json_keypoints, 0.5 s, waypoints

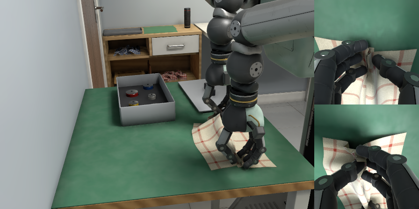R 331 106 57, -4 0 -100, -100 4 4, 0, tips 0 -12 143, 23 -6 144, 0 5 147, -23 -4 144. L 341 297 17, -3 0 -100, 100 -4 -3, 14, tips 0 17 142, 23 -7 145, 0 -14 145, -23 -5 145. Base. Camera 592 906 449, -8 -91 -41, -99 11 -4
{"right": {"points": [336.2, 105.7, 176.4, 340.9, 105.5, 56.1, 321.0, 106.2, 57.0], "thumb": [0.0, -12.0, 143.0], "index": [23.0, -5.6, 143.8], "middle": [0.0, 5.5, 147.0], "ring": [-23.0, -4.0, 144.2]}, "left": {"points": [344.6, 296.9, 136.6, 358.3, 296.5, 16.1, 324.4, 297.9, 17.1], "thumb": [0.0, 17.4, 142.5], "index": [23.0, -7.5, 144.7], "middle": [0.0, -14.3, 145.2], "ring": [-23.0, -4.7, 144.5]}, "base": [0.0, 0.0, 0.000]}

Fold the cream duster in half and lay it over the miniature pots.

{"right": {"points": [336.3, 105.9, 176.3, 341.0, 105.7, 55.9, 321.0, 106.4, 56.8], "thumb": [0.0, -5.1, 140.0], "index": [23.0, -5.8, 143.3], "middle": [0.0, -1.9, 143.6], "ring": [-23.0, -4.6, 143.9]}, "left": {"points": [343.2, 296.7, 134.6, 348.2, 296.7, 14.3, 328.3, 297.5, 15.2], "thumb": [0.0, 9.1, 140.6], "index": [23.0, -3.6, 143.8], "middle": [0.0, -10.6, 144.2], "ring": [-23.0, -1.0, 143.6]}, "base": [-0.1, 0.0, 0.000]}
